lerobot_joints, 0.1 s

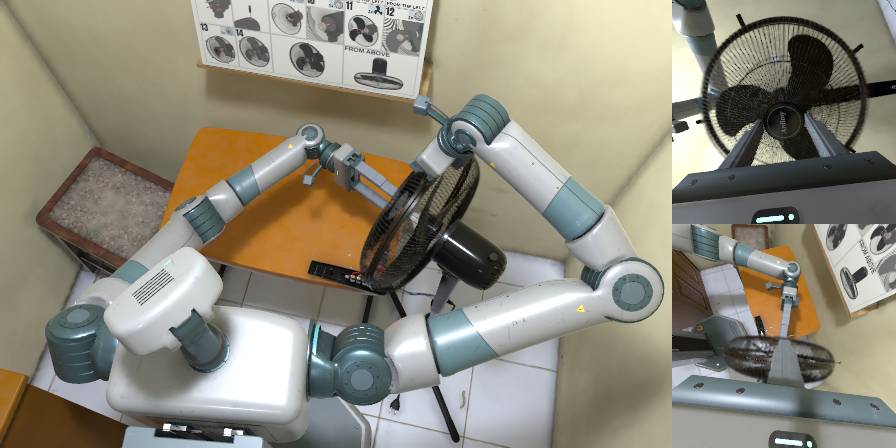R joints 130 72 -97 122 -64 86 0, 476 -325 1224, 26 30 -92, 81 -59 4, 0. L joints 54 -7 -58 53 -51 78 3, 514 -290 990, -59 -81 -1, 1 1 -100, 77. Torso joints 721. Base. Camera -163 -246 2259, 43 6 -90, 8 -100 -3
{"right_j1.pos": 129.8, "right_j2.pos": 71.9, "right_j3.pos": -96.6, "right_j4.pos": 122.2, "right_j5.pos": -64.4, "right_j6.pos": 86.1, "right_j7.pos": -0.3, "right_grip.pos": 0, "left_j1.pos": 54.3, "left_j2.pos": -7.2, "left_j3.pos": -57.6, "left_j4.pos": 53.1, "left_j5.pos": -51.1, "left_j6.pos": 78.1, "left_j7.pos": 2.7, "left_grip.pos": 60, "t1.pos": 721.0, "forward.pos": 0.0, "left.pos": 0.0, "turn_left.pos": 0.0}

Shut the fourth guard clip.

{"right_j1.pos": 129.6, "right_j2.pos": 72.3, "right_j3.pos": -96.8, "right_j4.pos": 122.6, "right_j5.pos": -64.6, "right_j6.pos": 85.9, "right_j7.pos": -0.4, "right_grip.pos": 0, "left_j1.pos": 54.3, "left_j2.pos": -7.3, "left_j3.pos": -57.5, "left_j4.pos": 53.1, "left_j5.pos": -51.0, "left_j6.pos": 78.2, "left_j7.pos": 2.6, "left_grip.pos": 52, "t1.pos": 721.1, "forward.pos": -0.1, "left.pos": -0.1, "turn_left.pos": 0.0}
